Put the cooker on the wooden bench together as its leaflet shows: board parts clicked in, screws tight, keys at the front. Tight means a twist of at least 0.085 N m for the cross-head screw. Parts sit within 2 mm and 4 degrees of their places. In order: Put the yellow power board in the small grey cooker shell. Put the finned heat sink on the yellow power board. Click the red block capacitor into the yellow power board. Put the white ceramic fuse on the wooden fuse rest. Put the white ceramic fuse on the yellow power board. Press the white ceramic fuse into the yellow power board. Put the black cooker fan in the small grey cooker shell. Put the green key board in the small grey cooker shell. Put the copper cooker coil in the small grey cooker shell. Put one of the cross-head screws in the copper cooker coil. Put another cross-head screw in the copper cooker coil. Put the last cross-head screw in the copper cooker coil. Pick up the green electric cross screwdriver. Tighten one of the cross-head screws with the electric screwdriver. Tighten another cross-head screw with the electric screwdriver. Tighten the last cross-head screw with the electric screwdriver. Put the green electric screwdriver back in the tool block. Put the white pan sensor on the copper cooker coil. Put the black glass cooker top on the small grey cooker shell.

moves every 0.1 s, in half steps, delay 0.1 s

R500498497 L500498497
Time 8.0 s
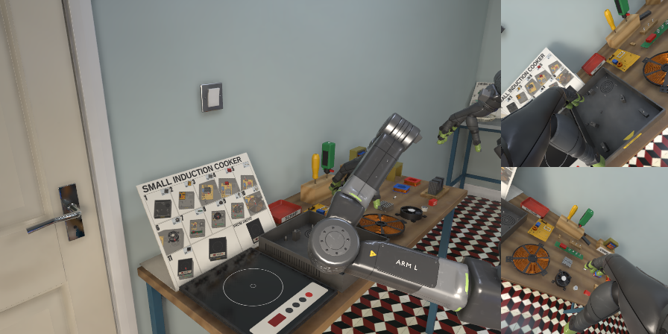C518 R666575534500600500443500582096t515488623i521606624m504606625r487607622l472604602e735580527 L574595479500600500557500418096t515512623i521394624m504394625r487393622l472396602e543593413

R501492496 L501492496
R503482494e501486496 L503482494e504488499
R504466493501500501500e503472491 L504466496501500501500e508474494
R504454493e505460489 L503454494e511462491
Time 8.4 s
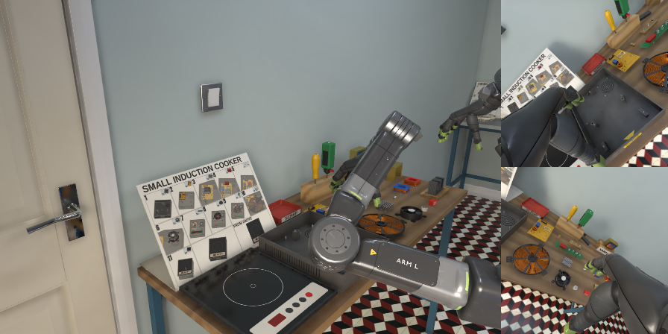C518 R666572533500600500443500582096t515488623i521606624m504606625r487607622l472604602e735577526 L574592479500600500557500418096t515512623i521394624m504394625r487393622l472396602e544590413

R504448493501500501500e498458490 L503448494501500501500e513462496
R501448496e496456490 L501448496e514464500
R499448499e497454489 L501446499e514460497
R500454500e501456487 L500454500e513462493
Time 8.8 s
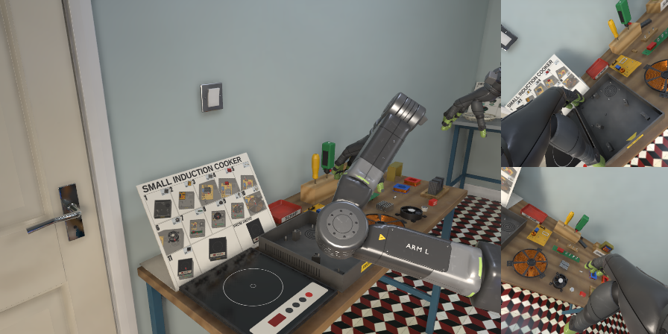C518 R667562532500600501443499582096t515488623i521606624m504606625r487607622l472604602e735570524 L574582478499600501557501418096t515512623i521394624m504394625r487393622l472396602e546583412

R501456499e503456489 L500456500e511462491
R501454499e504454487 L501454499e511460491
R500460497e505458489 L500460497e510464490
R499460499e504460490 L500462497e511466491
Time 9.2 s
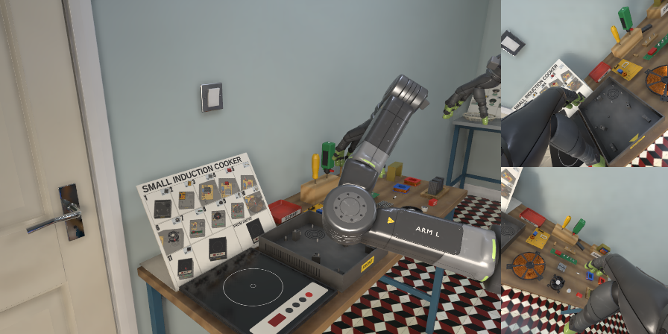C518 R667553533500600501443499582096t515488623i521606624m504606625r487607622l472604602e736561521 L574573478499600500557501418096t515512623i521394624m504394625r487393622l472396602e549575411

R499454499e503454489 L499456499e513462493
R499452499e504452487 L500452500e513458493
R500452500e504450487 L500452500e511458494
R500458500e501456490 L501458499e510462496
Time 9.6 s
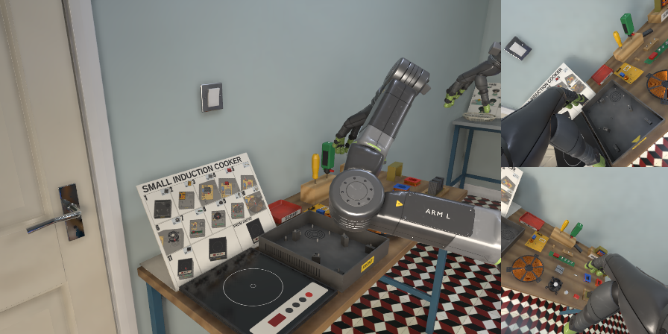C518 R666543533500600501443499582096t515488623i521606624m504606625r487607622l472604602e737549518 L574563478499600501557501418096t515512623i521394624m504394625r487393622l472396602e552564409

R500460500e500460492 L500460500e510466498
R500464500e501462493 L499464499e510468498
R500460500e501458493 L499460499e510466498
R499458499500500500500e501456493 L499458499500500500500e510466498
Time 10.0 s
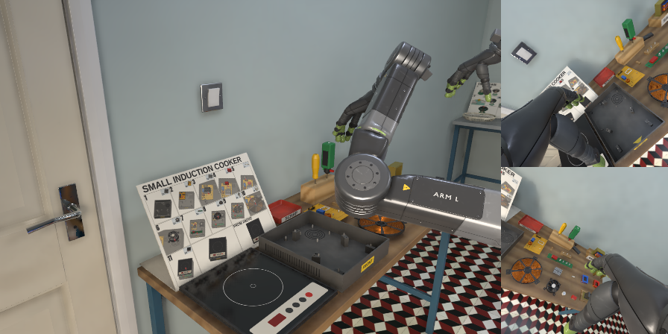C518 R666537533500600501443499582096t515488623i521606624m504606625r487607622l472604602e737543517 L574557479499600500557501418096t515512623i521394624m504394625r487393622l472396602e553559409

R499462499e504456493 L500462500e510468498
R499474499e504468496 L500476500499500499500e507480501
R500488500 L500488500e506496506
R500498500499500499500 L499498499
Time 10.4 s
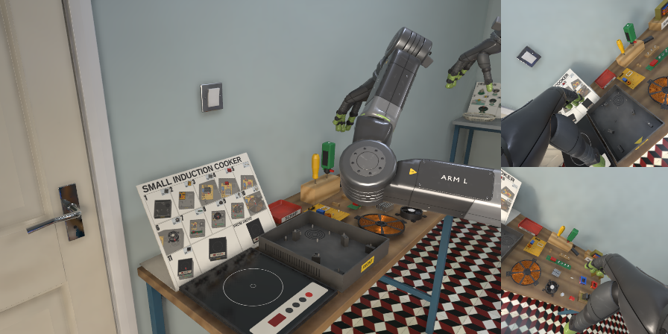C518 R666530533500600500443500582096t515488623i521606624m504606625r487607622l472604602e738535516 L574550479500600500557500418096t515512623i521394624m504394625r487393622l472396602e555553409

hold
R500494497
L501494496
R501494496
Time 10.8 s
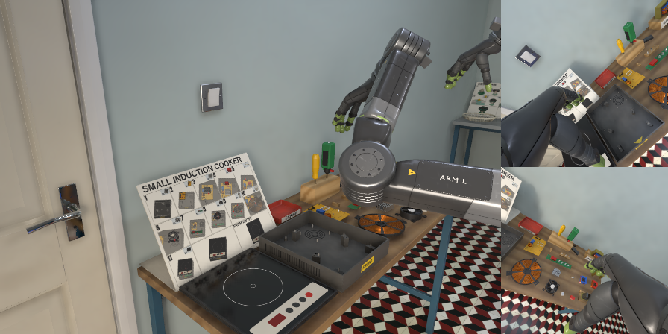C518 R666531534501600499443501582096t515488623i521606624m504606625r487607622l472604602e738534516 L574551479500600499557500418096t515512623i521394624m504394625r487393622l472396602e555554409

B502504501
B508513505
B516526510
R487498496501500499500 B524539515
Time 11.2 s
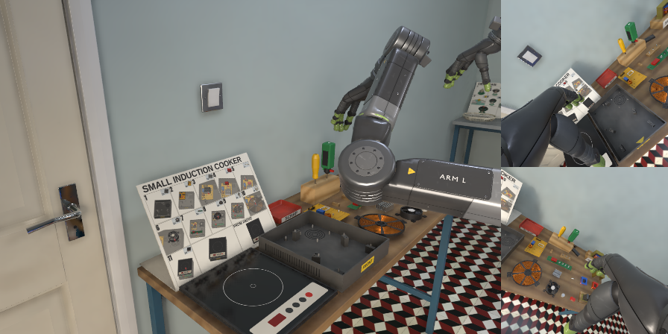C518 R661530533500600500442500581096t515488623i521606624m504606625r487607622l472604602e730534516 L569549478499600500558500418096t515512623i521394624m504394625r487393622l472396602e549554407

B529548518
B531551519
B531551519
B528545517
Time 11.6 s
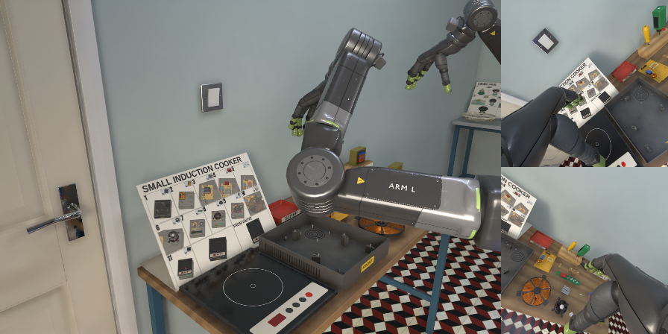C518 R630530530501600500438500579096t515488623i521606624m504606625r487607622l472604602e707534517 L541551470501600500562499421096t515512623i521394624m504394625r487393622l472396602e531554400

B523538514
B515525510
B507512505
hold
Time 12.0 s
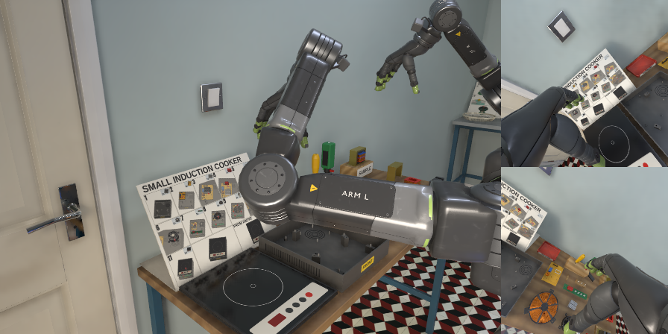C518 R609530528501600500435500576096t515488623i521606624m504606625r487607622l472604602e686534517 L523551464501600500564499424096t515512623i521394624m504394625r487393622l472396602e513553394

hold
hold
hold
hold
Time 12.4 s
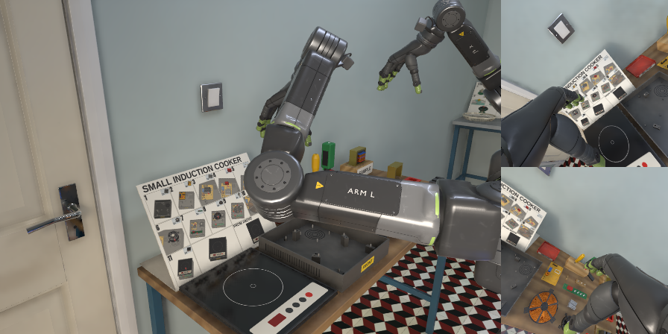C518 R611530528500600500435500576096t515488623i521606624m504606625r487607622l472604602e684534517 L525550465500600500564500423096t515512623i521394624m504394625r487393622l472396602e513553394

hold
hold
hold
hold
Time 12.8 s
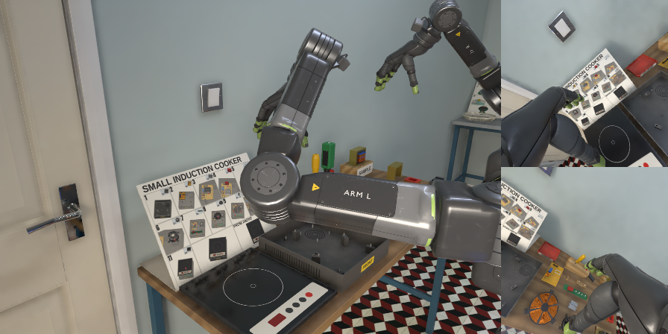C518 R610531528501600500435500576096t515488623i521606624m504606625r487607622l472604602e684534517 L524550465500600500564500423096t515512623i521394624m504394625r487393622l472396602e513553394

hold
L487516485e489498468
L471536469e480498434
L458554451e475502401
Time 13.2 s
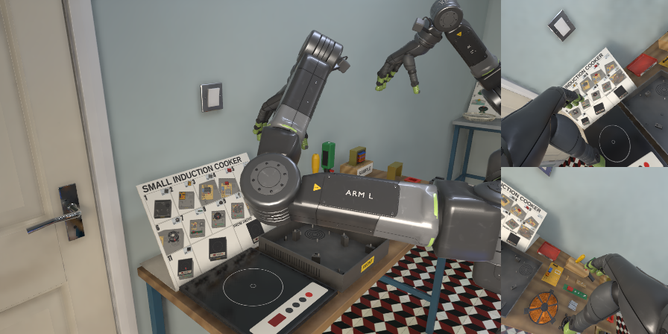C518 R611531528500600500435500576096t515488623i521606624m504606625r487607622l472604602e684534517 L522553463500600499565500424096t515512623i521394624m504394625r487393622l472396602e512553391

L451564442e479510389
L446572437
L447572440
L447574440
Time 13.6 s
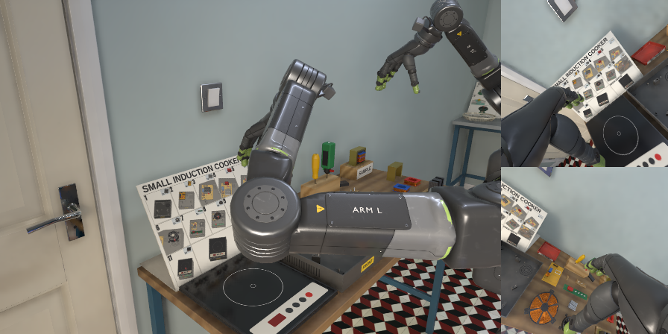C518 R610530528500600500435500576096t515488623i521606624m504606625r487607622l472604602e684534517 L512566452500600500564500423096t515512623i521394624m504394625r487393622l472396602e508556370

L447572440
L447572440
L447574440
L447572440
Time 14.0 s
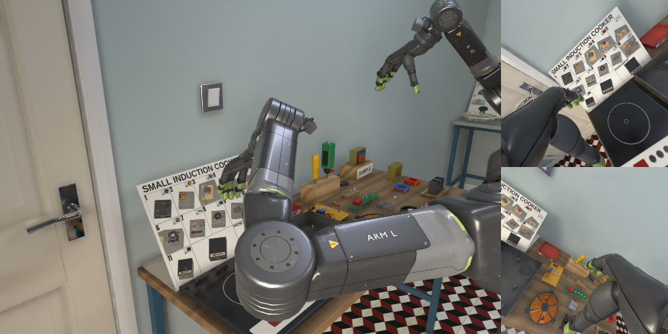C518 R610530528501600500435500576096t515488623i521606624m504606625r487607622l472604602e684534517 L501582440500600500564500423096t515512623i521394624m504394625r487393622l472396602e510563351

L447572440
L447570440
L447572440
L447572440
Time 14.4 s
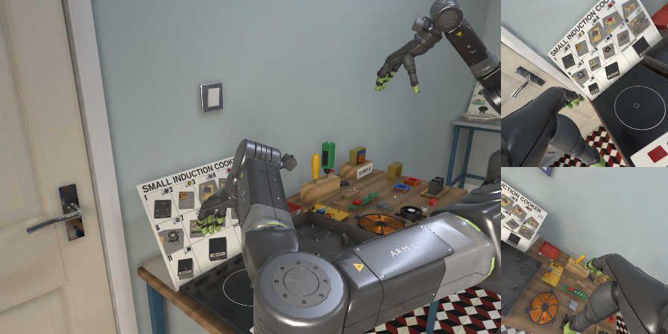C518 R610530528501600500435500576096t515488623i521606624m504606625r487607622l472604602e684534517 L490597427500600500564500423096t515512623i521394624m504394625r487393622l472396602e515564334

L448572442
L448572442
L451568444
L458556454
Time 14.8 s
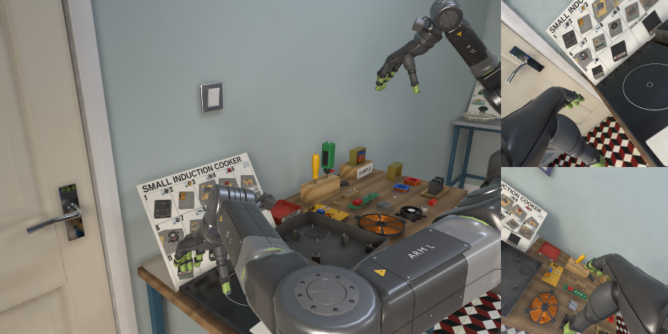C518 R610530528501600500435500576096t515488623i521606624m504606625r487607622l472604602e684534517 L479613415500600500564499423096t515512623i521394624m504394625r487393622l472396602e521561323

L470542465
L484522482501498501500
L496508493
hold
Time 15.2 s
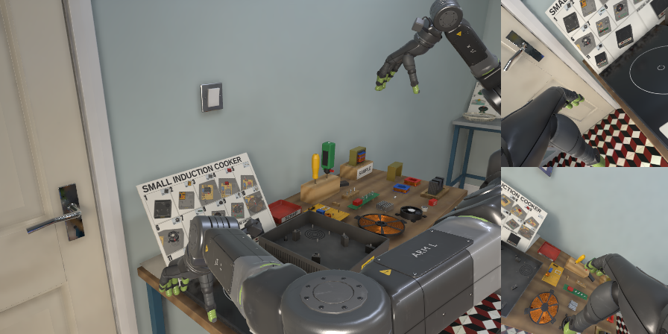C518 R610530528501600500435500576096t515488623i521606624m504606625r487607622l472604602e684534517 L474620409500600500565500424096t515512623i521394624m504394625r487393622l472396602e523560320

hold
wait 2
L503494503
hold
hold
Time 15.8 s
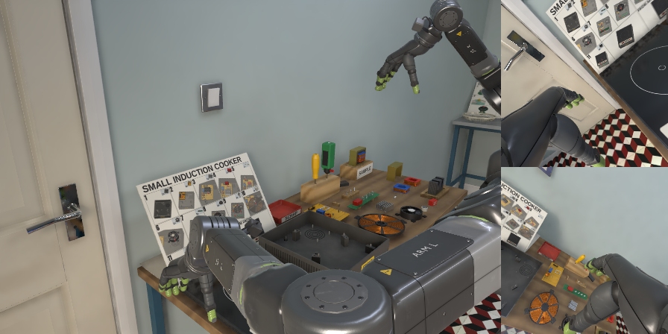C518 R610530528501600500435500576096t515488623i521606624m504606625r487607622l472604602e684534517 L474620409500600500565500424096t515512623i521394624m504394625r487393622l472396602e523560320

hold
R500500500
R497502497497500503500
R487506493490498507500
R477512486483498512500
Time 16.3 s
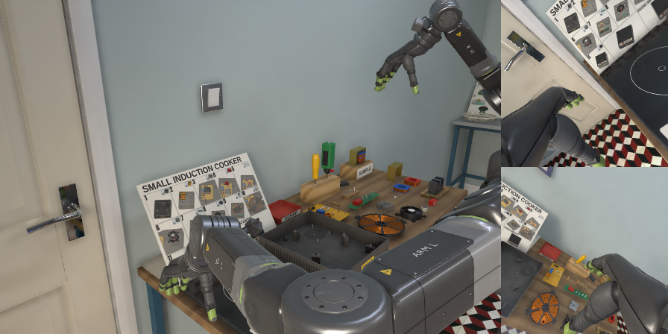C518 R609531527499600498435501576096t515488623i521606624m504606625r487607622l472604602e684535517 L474620409500600500565500424096t515512623i521394624m504394625r487393622l472396602e523560320

R467518479476498516500e496514504
R457520473469498520500e496516504
R448520464459500525500e494520506
R443518456448502528500e490528507
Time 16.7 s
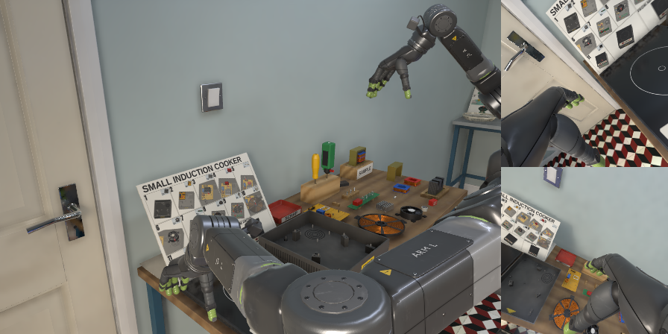C518 R600535520486596476434509574096t515488623i521606624m504606625r487607622l472604602e682538518 L474620409500600500565500424096t515512623i521394624m504394625r487393622l472396602e523560320

R440512447438504529500e490530507
R437506442428506531500e489536509
R438494440417508531500e493540507
R441482443403512529500e490548507
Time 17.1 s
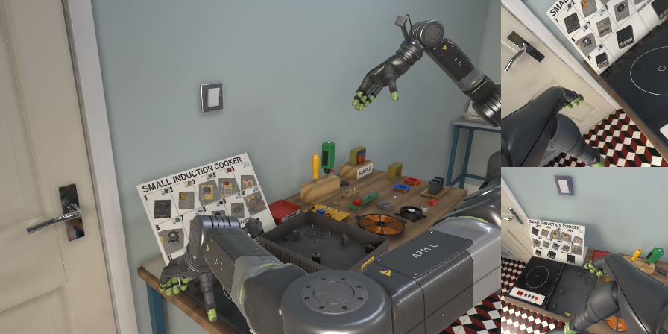C518 R587536509469575441433527569096t515488623i521606624m504606625r487607622l472604602e680543519 L474620409500600500565500424096t515512623i521394624m504394625r487393622l472396602e523560320

R445470453390516525500e492552506
R450454468380518521500e493554504
R456444491370520514500e492556503
R461442521360520507500e490562502
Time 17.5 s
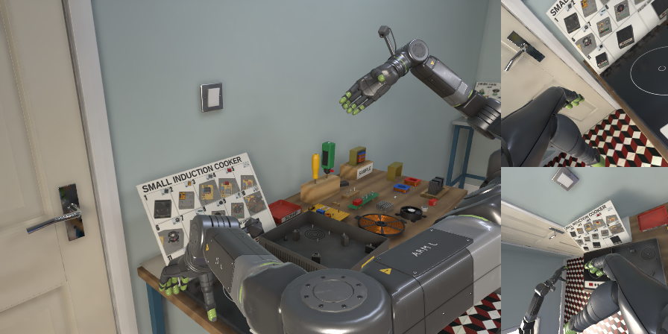C518 R574524498452497412433566534096t515488623i521606624m504606625r487607622l472604602e678556521 L474620409500600500565500424096t515512623i521394624m504394625r487393622l472396602e523560320

R467446552350518500500e493564499
R472460587340514496500e499566496
R478482621334512493500e501566493
R483516647330508489500e503568489
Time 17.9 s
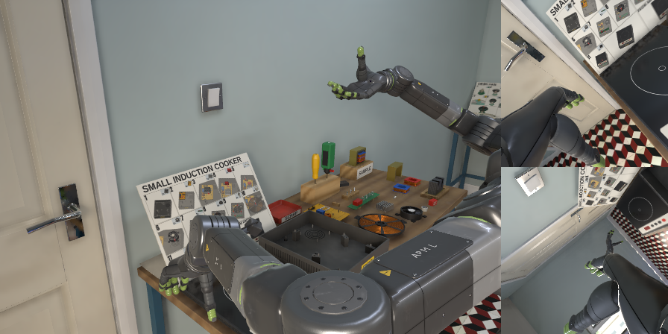C518 R566513516442426467437567461096t515488623i521606624m504606625r487607622l472604602e677568520 L474620409500600500565500424096t515512623i521394624m504394625r487393622l472396602e523560320

R486554664324504489500e503570486
R481584662331504491500e498556487
R469604645344508489500e489536492
R461614624357512487500e480516495
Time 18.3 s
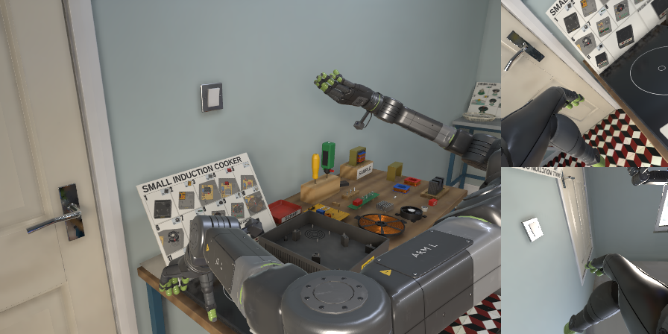C518 R562526548435439546439506421096t515488623i521606624m504606625r487607622l472604602e677578518 L474620409500600500565500424096t515512623i521394624m504394625r487393622l472396602e523560320

R462634605363514487500
R470646583370518488500
R480658561374522487500
R491660538380524487500
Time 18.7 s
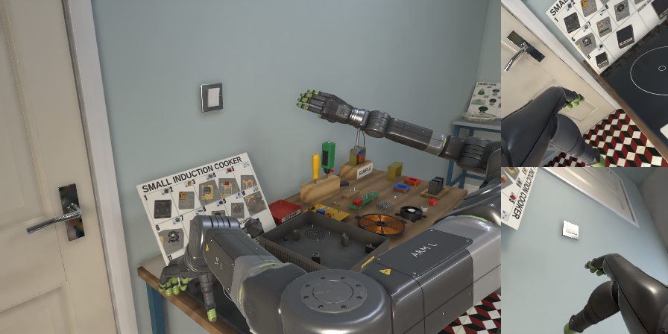C518 R553561570442520579427444460096t515488623i521606624m504606625r487607622l472604602e671580517 L474620409500600500565500424096t515512623i521394624m504394625r487393622l472396602e523560320

R502660518387528485500
R508646500399530484500
R515622493413530480500e476490502
R521596490429530479500e477474506
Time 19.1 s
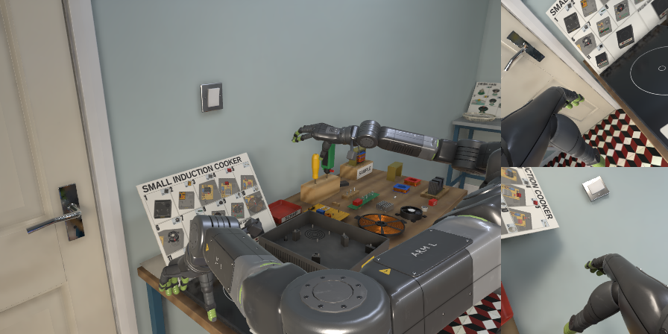C518 R554591572459572556419443513096t515488623i521606624m504606625r487607622l472604602e668581517 L474620409500600500565500424096t515512623i521394624m504394625r487393622l472396602e523560320

R527574487439532477500e479468507
R529562481447530477500e479474505
R531552480451528478500e480476503
R531542480460526481500e483480500
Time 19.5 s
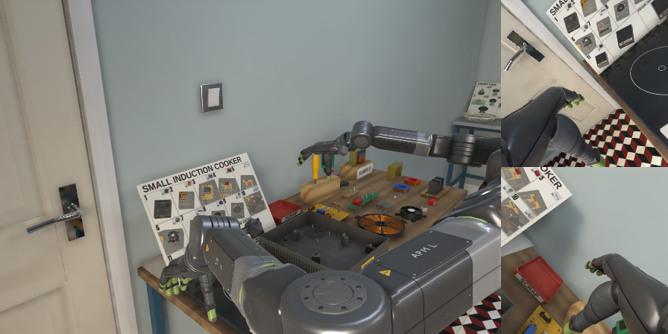C518 R560608567482595526419471550096t515488623i521606624m504606625r487607622l472604602e664576518 L474620409500600500565500424096t515512623i521394624m504394625r487393622l472396602e523560320

R529532481467522482500e486482500
R525524483473518485500e489484500
R522516485479516488500e490488502
R517510488486512492500e492492500
